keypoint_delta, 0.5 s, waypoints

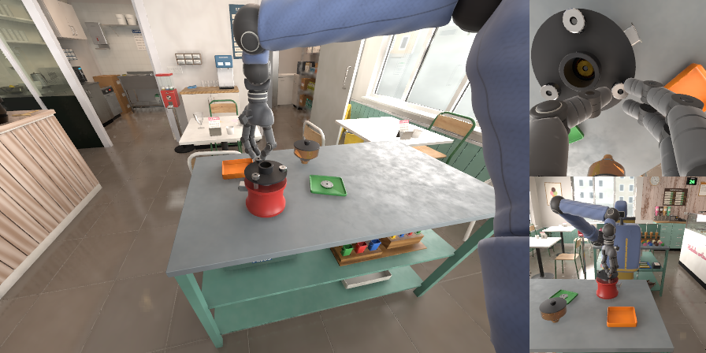R -22 296 578, 0 100 0, -78 0 63, 14, tips 0 -19 176, 15 17 178, -15 18 178. Camera 1336, 0 57 82, 100 0 0

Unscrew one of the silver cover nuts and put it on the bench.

R499512499488499497514499502t500502501i500500500m500497500
